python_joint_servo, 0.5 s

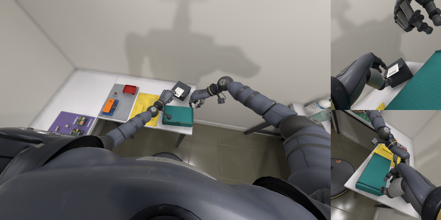R joints 56 33 -78 76 104 -61 -60, 493 -94 149, -17 1 -99, -2 100 2, 9, tips 15 29 125, 15 64 125, 6 44 74, -10 40 66, -21 39 60. L joints 8 16 -37 80 -86 -9 106, 573 55 104, 62 -27 -73, -67 29 -68, 17, tips 15 -24 124, 15 -69 125, 6 -43 74, -10 -40 66, -21 -39 59. Torso joints 877. Base. Head 12 62. Camera 113 14 767, 45 10 -89, 21 -98 0
right.servo_j([0.984, 0.582, -1.369, 1.323, 1.807, -1.062, -1.046])
right.gripper.move(0.009)
right.move_thumb(0.015, 0.029, 0.125)
right.move_index(0.015, 0.064, 0.125)
right.move_middle(0.006, 0.044, 0.074)
right.move_ring(-0.010, 0.040, 0.066)
right.move_little(-0.021, 0.039, 0.060)
left.servo_j([0.143, 0.286, -0.647, 1.401, -1.495, -0.152, 1.845])
left.gripper.move(0.017)
left.move_thumb(0.015, -0.024, 0.124)
left.move_index(0.015, -0.069, 0.125)
left.move_middle(0.006, -0.043, 0.074)
left.move_ring(-0.010, -0.040, 0.066)
left.move_little(-0.021, -0.039, 0.059)
torso.move(0.877)
base.move(0.000, 0.000, 0.000)
head.move(0.214, 1.089)

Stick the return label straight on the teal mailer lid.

right.servo_j([0.983, 0.583, -1.369, 1.323, 1.805, -1.061, -1.044])
right.move_middle(0.006, 0.043, 0.073)
left.servo_j([0.178, 0.280, -0.675, 1.352, -1.597, -0.167, 1.967])
left.gripper.move(0.018)
left.move_index(0.015, -0.070, 0.125)
